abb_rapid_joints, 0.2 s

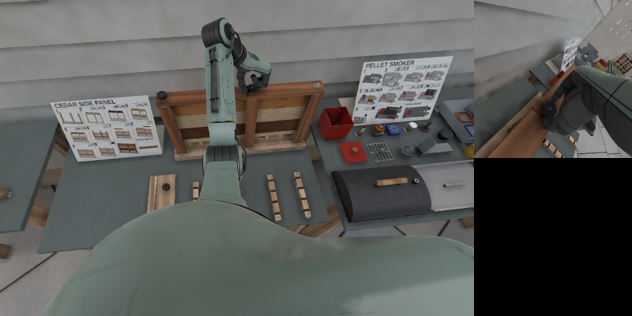R joints 21 43 81 -37 -107 56, 661 -339 1094, 0 1 -100, -5 -100 -1, 23, tips 19 27 149, 20 86 150, 8 52 87, -13 48 78. Torso joints 725. Base. Head -24 60. Camera 91 -27 1688, 46 -20 -87, -40 -92 0
MoveAbsJ [20.8,42.6,81.3,-36.5,-107.2,56.0], vmax, fine, tool0;
g_MoveTo 22.7;
Set_thumb [19.5,27.2,148.5];
Set_index [19.8,85.6,149.8];
Set_middle [8.2,52.3,87.0];
Set_ring [-13.2,48.2,77.9];
Set_torso [724.6];
Set_base [0.0,0.0,0.0];
Set_head [-23.7,59.9];

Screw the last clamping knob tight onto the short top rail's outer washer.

g_MoveTo 22.0;
Set_thumb [19.6,27.4,148.5];
Set_index [19.1,85.2,149.8];
Set_middle [8.2,52.0,89.0];
Set_ring [-13.2,48.3,79.4];
Set_base [-0.1,0.0,0.0];
